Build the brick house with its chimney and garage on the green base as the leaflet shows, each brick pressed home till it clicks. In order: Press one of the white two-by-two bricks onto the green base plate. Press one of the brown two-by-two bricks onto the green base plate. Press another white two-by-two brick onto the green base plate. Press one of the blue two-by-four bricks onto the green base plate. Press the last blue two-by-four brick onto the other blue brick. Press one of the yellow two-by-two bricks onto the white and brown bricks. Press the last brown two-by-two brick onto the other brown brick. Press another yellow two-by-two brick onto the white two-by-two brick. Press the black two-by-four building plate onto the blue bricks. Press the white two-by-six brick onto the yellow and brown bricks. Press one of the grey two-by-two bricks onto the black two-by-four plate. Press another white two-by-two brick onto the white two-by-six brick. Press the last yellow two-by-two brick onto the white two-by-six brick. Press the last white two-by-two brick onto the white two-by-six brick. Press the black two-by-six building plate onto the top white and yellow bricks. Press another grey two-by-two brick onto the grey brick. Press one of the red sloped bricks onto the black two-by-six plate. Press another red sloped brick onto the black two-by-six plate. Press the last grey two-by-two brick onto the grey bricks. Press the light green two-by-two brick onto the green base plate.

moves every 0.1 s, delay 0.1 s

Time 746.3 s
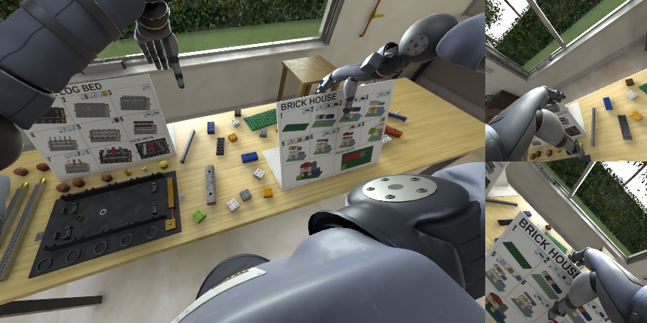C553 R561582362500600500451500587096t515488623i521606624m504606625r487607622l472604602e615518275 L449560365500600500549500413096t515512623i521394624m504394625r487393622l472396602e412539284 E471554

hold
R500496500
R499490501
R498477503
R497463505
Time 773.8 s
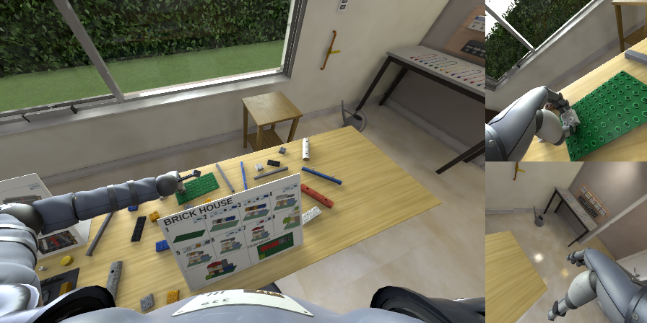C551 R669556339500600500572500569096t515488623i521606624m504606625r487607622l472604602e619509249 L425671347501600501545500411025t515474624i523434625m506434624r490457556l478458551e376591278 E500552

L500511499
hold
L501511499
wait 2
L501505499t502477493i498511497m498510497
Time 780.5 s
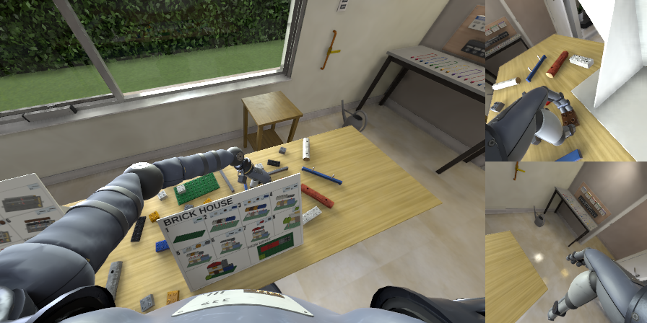C551 R669556339500600500572500569096t515488623i521606624m504606625r487607622l472604602e619509248 L515672341503597475401500489025t514474624i525435625m509433625r491460560l479461554e431596308 E500552

L498480501t507462483i496520493m496520491r499499498l500499498
L496474501500498500500t507464485i496519494m496519492
L485477501500492500500t506465485i497519493l500499499
L473483502500487500500t505466486m498518492r500499499l500499499
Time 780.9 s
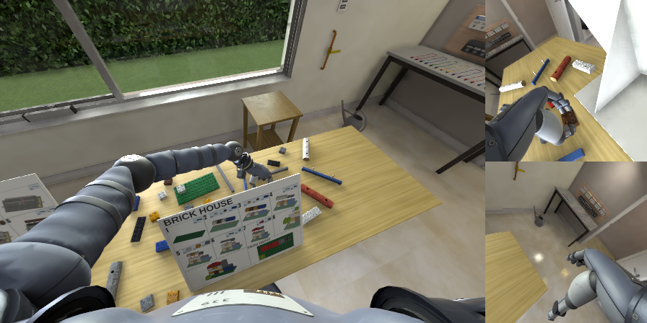C551 R669556339500600500572500569096t515488623i521606624m504606625r487607622l472604602e619509248 L513663341503597475401500487025t516474624i524434626m507434625r490459558l479460552e427591310 E500552

L466490503499484500500t504467487i497519494m499516493
L463496503499482500500t504466486r500499499l500499499e460486493
L462499503500481500500e461485491
L463500503500482500500t503465486i498520493m500517493r500498499e464487488
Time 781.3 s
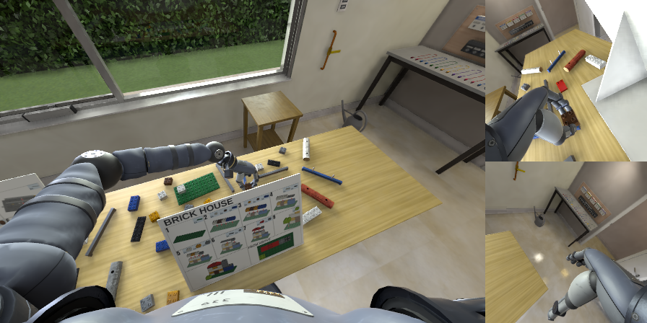C551 R669556339500600500572500569096t515488623i521606624m504606625r487607622l472604602e619509248 L498659342509597477408500462025t517474624i523433626m506434625r490459557l478458551e410585308 E500552

L463500503499482500500e467488487
L463500503499482500500e469488486
L463500503500482500500
L463500503500481500500
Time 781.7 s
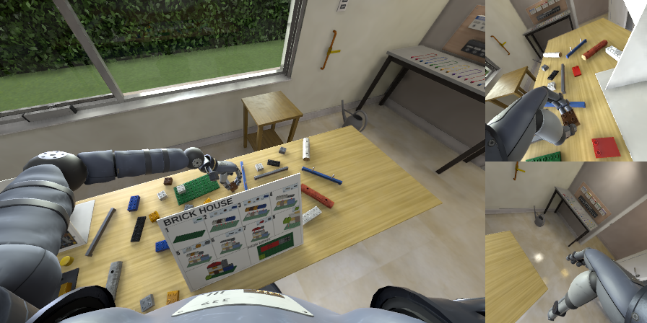C551 R669556339500600500572500569096t515488623i521606624m504606625r487607622l472604602e619509248 L482659344516597480421500438025t517474624i524433626m507434625r490457556l478458551e395579303 E500552

L462501502500481500500
L463501502500481500500
L463500503500482500500
L463500503499482501500
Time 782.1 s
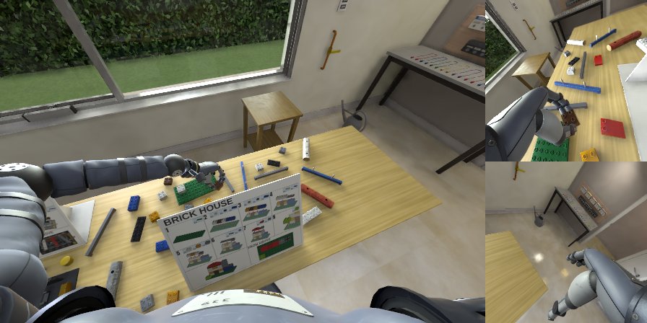C551 R669556339500600500572500569096t515488623i521606624m504606625r487607622l472604602e619509248 L466659345521597485442500418025t517474624i524433626m507434625r490457556l478458551e383578294 E500552

L463500503499481501500
L463501503500481500500
L463501503500481500500
L466500502500482500500
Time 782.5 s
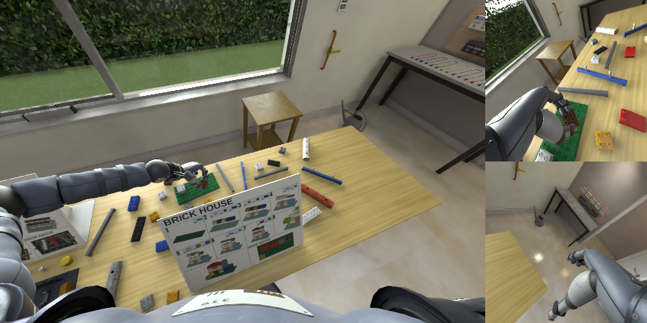C551 R669556339500600500572500569096t515488623i521606624m504606625r487607622l472604602e619509248 L448659347524597492471499404025t517474624i524433626m507434625r490457556l478458551e372580280 E500552

L470500502500482500500t502466486
L476501502500481500500
L481501503500481500500e496504490
L486501503500482500500e499504495
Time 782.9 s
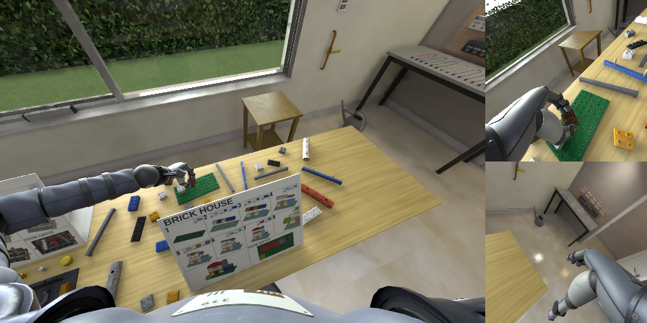C551 R669556339500600500572500569096t515488623i521606624m504606625r487607622l472604602e619509248 L437660348526597498495499400025t516474624i524434626m507434625r490457556l478458551e370582274 E500552

L491500502500482500500
L495500501500481501500
L497501501500482501500
L499502501500484500500
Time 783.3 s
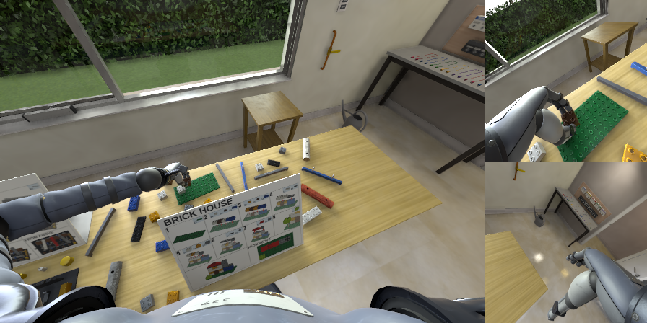C551 R669556339500600500572500569096t515488623i521606624m504606625r487607622l472604602e619509248 L433660349525597506523500403025t516474624i524434626m507434625r490457556l478458551e370584272 E500552

L499502501500486500500
L499502501500488500500
L500503501500491500500
L500504501500494500500
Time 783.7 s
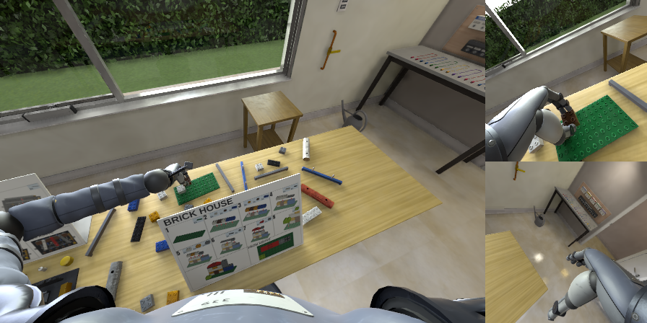C551 R669556339500600500572500569096t515488623i521606624m504606625r487607622l472604602e619509248 L433661350523597511544500410025t516474624i524434626m507434625r490457556l478458551e373589273 E500552

L500505501
L499505500
L499504499
hold
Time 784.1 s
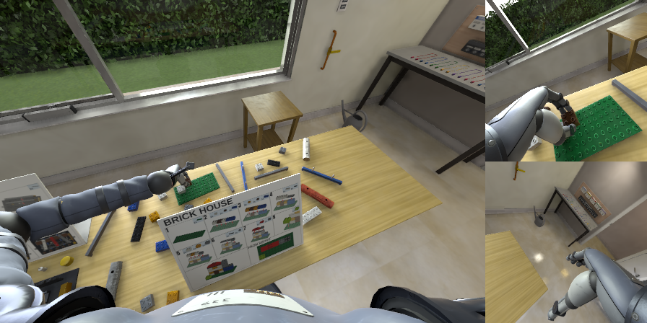C551 R669556339500600500572500569096t515488623i521606624m504606625r487607622l472604602e619509248 L433663350523597511546500411025t516474624i524434626m507434625r490457556l478458551e374591273 E500552

L500501500
hold
L501500500500499500500
hold
L500500500
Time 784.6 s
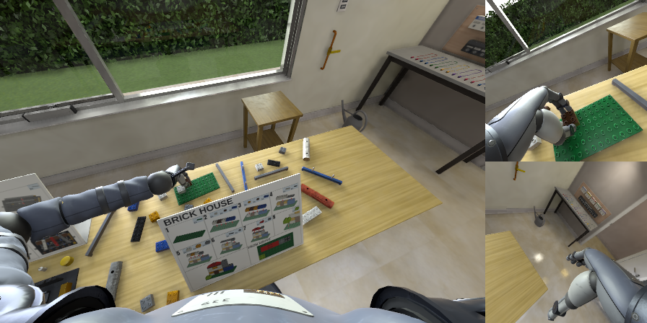C551 R669556339500600500572500569096t515488623i521606624m504606625r487607622l472604602e619509248 L433663350523597512546500411025t516474624i524434626m507434625r490457556l478458551e374591273 E500552

hold
L499501500
L499506501497501499500
L498512502494502497500
L498513502493501496500
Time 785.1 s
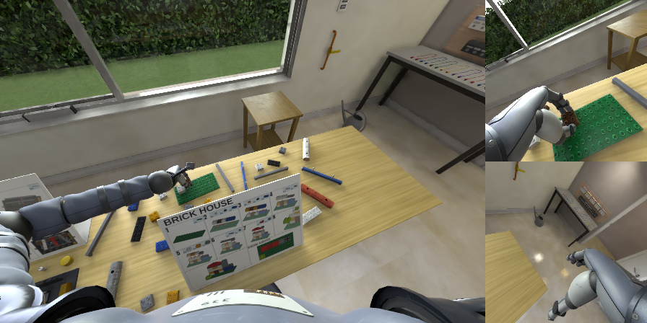C551 R669556339500600500572500569096t515488623i521606624m504606625r487607622l472604602e619509248 L433665350524597508546496411025t516474624i524434626m507434625r490457556l478458551e374591274 E500552

L498510502493500496500e502496507
L499506502495500498500
L499503500t501466486i498519493m498518492
L499501497
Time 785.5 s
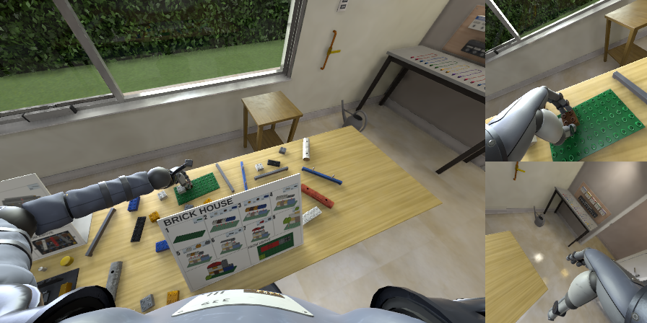C551 R669556339500600500572500569096t515488623i521606624m504606625r487607622l472604602e619509248 L432669351528596500545487412025t516474624i524434626m507434625r490457556l478458551e375590276 E500552

L499501495501500501500
L501502495507500504500t504465486
L502503495513500506500t504464485
L502505496510500504500
